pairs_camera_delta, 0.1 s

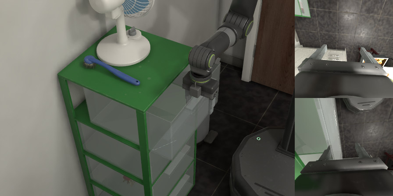R 179 27 1469, 6 73 68, 83 34 -44, 74. L 463 245 1013, 6 73 68, 83 34 -43, 110. Camera 1884, -5 -73 -68

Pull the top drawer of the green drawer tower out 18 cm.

R: position x=+36 y=+14 z=-19 rotation rx=-0.1 ry=+0.1 rz=-0.2 grip=-1 | L: position x=+1 y=+0 z=+0 rotation rx=+0.0 ry=-0.1 rz=+0.1
